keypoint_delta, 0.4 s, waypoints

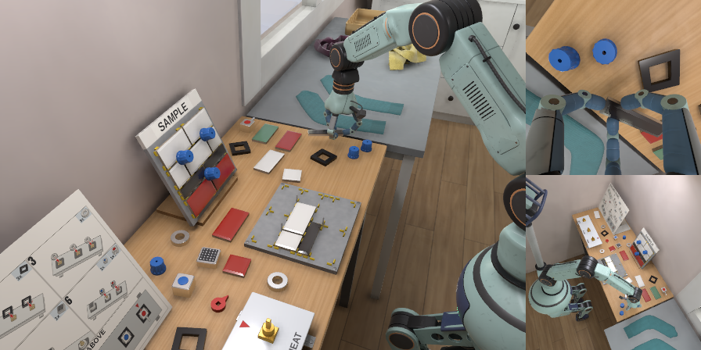R 224 691 1106, 0 100 0, -100 0 2, 25, tips 0 -21 131, 18 10 131, -18 10 131. Base. Camera 732, 0 61 79, 100 1 0

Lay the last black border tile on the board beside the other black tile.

R475490386481501512517501483t500503498i493497496m507497496
